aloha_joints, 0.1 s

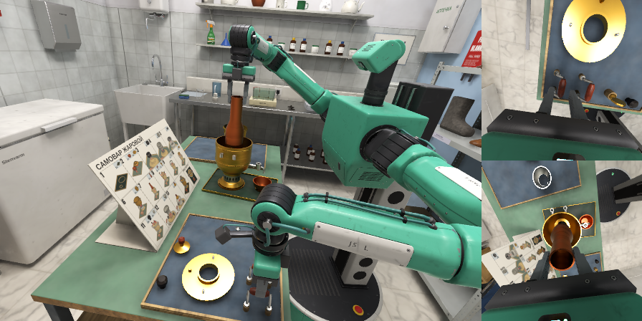R joints 124 15 -95 81 -58 98 -11, 559 1 369, 1 0 -100, -98 20 -1, 45. L joints 120 85 -122 107 92 -87 14, 477 530 84, 0 -1 -100, -13 -99 1, 30. Torso joints 535. Base. Camera 557 852 541, -3 -90 -44, -100 0 8
[2.089, 1.476, -2.126, 1.868, 1.608, -1.516, 0.249, 0.27, 2.169, 0.254, -1.666, 1.411, -1.018, 1.713, -0.200, 0.41, 0.535, 0.000, 0.000, 0.000]

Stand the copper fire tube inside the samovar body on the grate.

[2.088, 1.477, -2.127, 1.868, 1.607, -1.514, 0.248, 0.27, 2.130, 0.270, -1.686, 1.474, -1.048, 1.658, -0.173, 0.32, 0.536, 0.000, 0.000, 0.000]
